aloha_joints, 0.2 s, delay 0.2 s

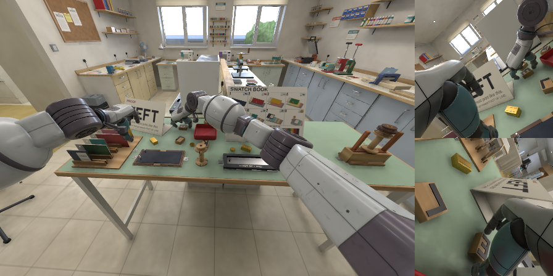R joints 104 13 -66 57 73 -52 -50, 1008 56 23, 45 -9 -89, 21 98 1, 44, tips 21 14 153, 22 102 154, 8 54 93. L joints 97 63 -62 121 34 -62 52, 785 248 154, 43 2 -90, -89 17 -42, 49, tips 22 -10 153, 22 -105 154, 8 -55 93. Torso joints 390. Camera 238 -10 476, 80 -10 -59, -12 -99 0
[1.684, 1.091, -1.074, 2.118, 0.601, -1.087, 0.910, 0.41, 0.022, -0.010, 0.153, 0.022, -0.105, 0.154, 0.008, -0.055, 0.093, 1.815, 0.235, -1.155, 0.998, 1.266, -0.913, -0.880, 0.37, 0.021, 0.014, 0.153, 0.022, 0.102, 0.154, 0.008, 0.054, 0.093, 0.390]

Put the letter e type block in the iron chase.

[1.684, 1.092, -1.074, 2.118, 0.601, -1.087, 0.910, 0.41, 0.022, -0.011, 0.153, 0.021, -0.105, 0.154, 0.008, -0.055, 0.093, 1.816, 0.235, -1.155, 0.999, 1.266, -0.914, -0.879, 0.19, 0.022, 0.029, 0.153, 0.023, 0.087, 0.154, 0.008, 0.054, 0.093, 0.390]
